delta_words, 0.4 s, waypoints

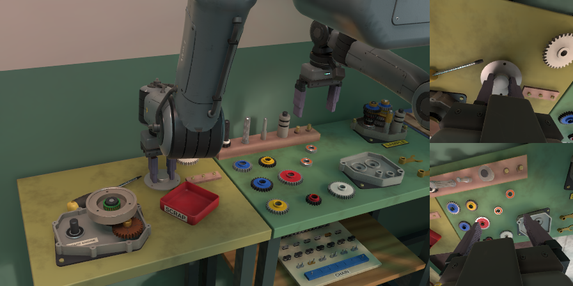R 293 526 1129, 0 100 0, 91 0 41, 94. L -95 660 982, 0 100 0, 91 0 41, 34. Base. Camera 682, 3 50 87, 100 -5 0

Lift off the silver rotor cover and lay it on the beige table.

R right 0 L down 5 tipaway 0 open 13 B500500500
